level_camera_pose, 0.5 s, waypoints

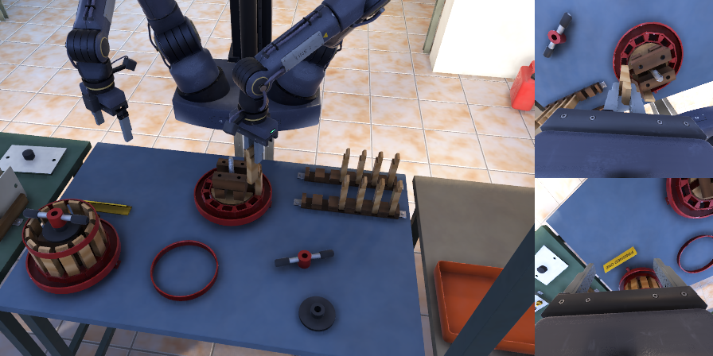R -385 684 870, 0 100 1, 80 0 -60, 100. L -29 723 808, 0 100 0, -78 0 62, 15. Base. Camera 931, 0 70 71, 100 0 0
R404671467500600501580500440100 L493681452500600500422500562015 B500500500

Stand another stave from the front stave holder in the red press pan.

L493697452500600500422500562000
